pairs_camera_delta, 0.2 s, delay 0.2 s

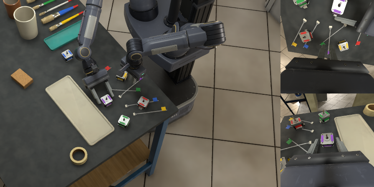R -159 19 1840, 43 89 16, -82 46 -35, 57. L -38 -63 1821, -8 51 85, -71 -63 32, 13. Camera 2484, 7 -51 -85

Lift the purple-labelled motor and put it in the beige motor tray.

R: position x=+0 y=+0 z=+0 rotation rx=-0.2 ry=-0.2 rz=+0.1 grip=-39 | L: position x=+0 y=+0 z=+0
